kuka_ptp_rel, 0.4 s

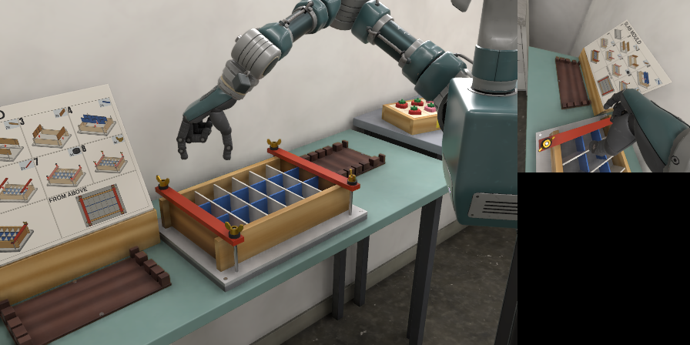R joints 126 27 -114 103 83 -62 71, 572 0 242, 1 0 -100, 99 13 1, 47, tips 15 4 124, 15 89 126, 6 44 74, -10 40 66, -22 39 60. Torso joints 639. Base. Camera 274 926 660, 18 -88 -43, -98 -19 -3

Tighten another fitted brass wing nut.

END
